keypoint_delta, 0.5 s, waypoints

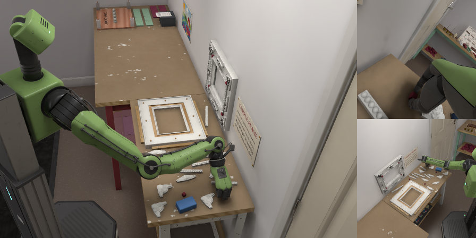R 222 1153 896, 0 100 -2, 30 -2 -95, 8, tips 15 31 124, 15 63 126, 7 44 74, -10 40 66. Base. Camera 1171, 2 64 77, 100 -3 0

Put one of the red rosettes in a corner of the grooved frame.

R501501501502500492497500508t501507498i502493498r500500499 B500500500
